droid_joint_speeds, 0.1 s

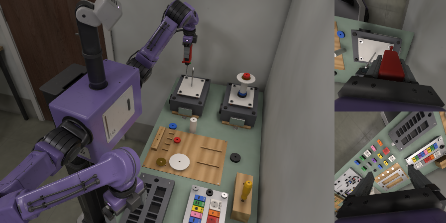R joints 159 79 48 123 64 134 -170, 369 -331 373, 0 0 -100, 29 96 0, 94. L joints 153 26 -88 96 50 -71 -75, 124 698 278, -1 0 -100, -17 99 0, 46. Torso joints 781. Base. Camera 630 -636 1092, -32 68 -66, 90 44 1

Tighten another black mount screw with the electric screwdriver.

[0.01, 0.02, -0.01, 0.00, -0.02, 0.01, -0.02, 0.00, 0.00, -0.02, 0.00, 0.02, 0.00, 0.00, 0.00, 0.61, -0.001, 0.000, 0.000, 0.00]
